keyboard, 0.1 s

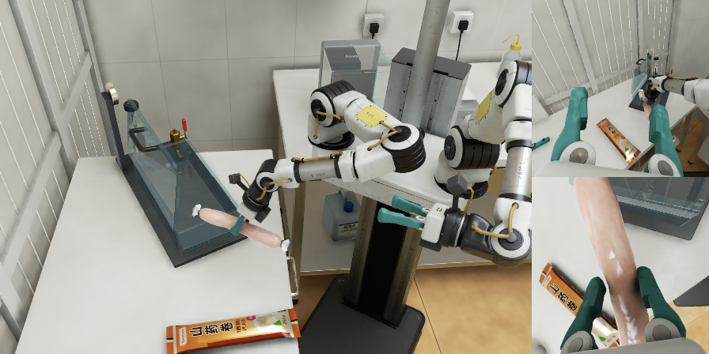R -67 986 941, -41 91 2, 46 19 87, 37. L 224 638 648, -87 7 50, 48 38 79, 72. Camera 1154, 0 66 75, 100 0 0

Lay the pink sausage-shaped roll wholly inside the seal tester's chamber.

R> a12 w20 e3 x4
